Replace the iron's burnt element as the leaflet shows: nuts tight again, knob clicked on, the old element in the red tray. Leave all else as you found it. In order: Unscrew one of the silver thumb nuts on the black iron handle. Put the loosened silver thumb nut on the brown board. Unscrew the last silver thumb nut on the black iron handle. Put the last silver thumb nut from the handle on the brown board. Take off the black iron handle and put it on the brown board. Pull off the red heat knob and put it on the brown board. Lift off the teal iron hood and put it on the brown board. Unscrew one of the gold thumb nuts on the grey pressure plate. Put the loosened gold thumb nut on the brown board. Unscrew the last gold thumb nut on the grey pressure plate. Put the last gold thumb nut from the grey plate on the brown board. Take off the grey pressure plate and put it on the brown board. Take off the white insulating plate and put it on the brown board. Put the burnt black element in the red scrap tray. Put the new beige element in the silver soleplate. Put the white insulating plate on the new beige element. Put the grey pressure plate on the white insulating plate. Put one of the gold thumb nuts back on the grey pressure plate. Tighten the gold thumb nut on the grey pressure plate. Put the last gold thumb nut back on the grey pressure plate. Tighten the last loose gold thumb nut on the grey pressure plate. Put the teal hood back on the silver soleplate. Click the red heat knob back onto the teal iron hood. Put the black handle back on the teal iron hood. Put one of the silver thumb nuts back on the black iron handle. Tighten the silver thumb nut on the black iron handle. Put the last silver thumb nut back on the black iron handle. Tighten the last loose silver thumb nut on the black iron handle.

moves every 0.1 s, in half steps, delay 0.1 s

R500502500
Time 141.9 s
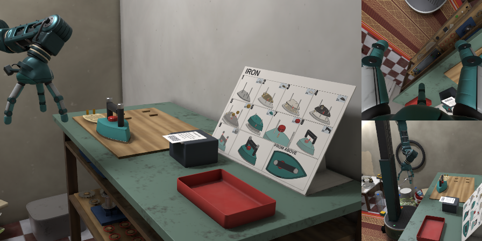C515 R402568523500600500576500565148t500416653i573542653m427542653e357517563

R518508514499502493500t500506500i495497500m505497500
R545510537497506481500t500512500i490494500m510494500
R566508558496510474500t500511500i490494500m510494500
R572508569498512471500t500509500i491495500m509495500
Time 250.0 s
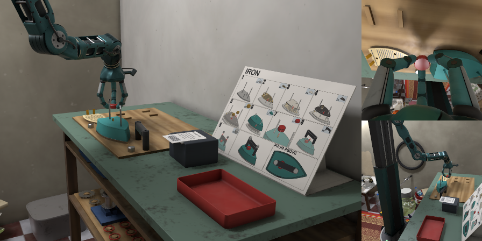C515 R437587626500600499508499400029t500478652i520512652m480511651e403519554

R503574499
R501556498
R501540498
R500522500t500526486i469481479m529482480
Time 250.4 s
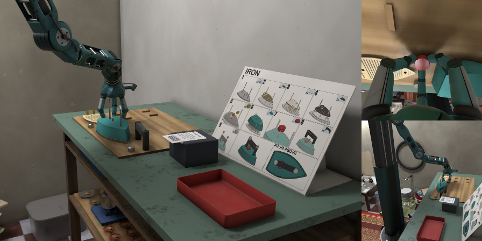C515 R437600626500600499508499400029t500478652i520512652m481511651e405517558

Rt500521490i476485486m522486487
Ri476485486m523486487
Ri476485486m523486487
R500508500t500516493i481488490m518489491
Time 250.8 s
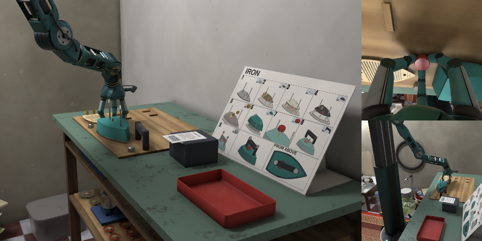C515 R437602626500600500508500400029t500478652i520512652m480511651e406517558

Rt500506498i493496497m506496497
Rt500499500i501500500m500500499
Rt500499500m499500500
Rt500498500i501501500m499501500
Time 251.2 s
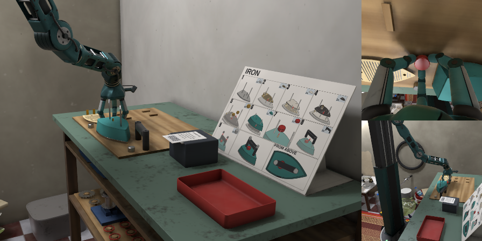C515 R438602626500600500508500400033t500476652i522513652m478512652e406517558

Rt500498500i501501500m499501500
Rt500493500i505503500m496503500
Rt500486500i511507500m490506500
Rt500478500i518511500m486508501
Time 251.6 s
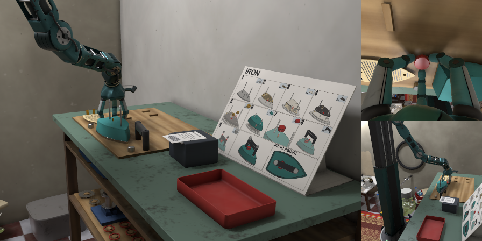C515 R438602626500600500508500400043t500470652i526515652m474515652e406517558

Rt500473499i523514499m483510500
Rt500476499i526515498m479512500
Rt500485500i523513498m474515499
Rt500489501i513507500m471516497
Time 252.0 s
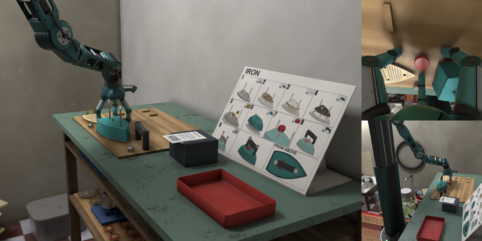C515 R438602626500600500508500400094t500442651i551529651m457525652e406517559

Rt500491501i506503502m473515496
Ri501500502m488507499
Rt500497500m504498502
Rm510494503
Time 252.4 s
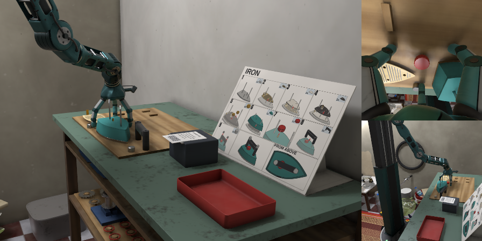C515 R438602626500600500508500400129t500432653i560535652m430540650e406517559

Rm509495502
R500502500t500502500i497498500
R500482500500498500500t500510501i487493501m511493502
R502458496500496500500t500519500i476486500m522487501
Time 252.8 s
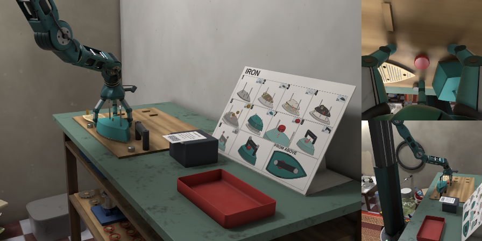C515 R437601626500600500508500400119t500433653i558534652m440535652e406517558

R505438483500488500500t500497500i503502500m499501500
R508432466500482500500
R516446439500478500500
R523470418499478502500
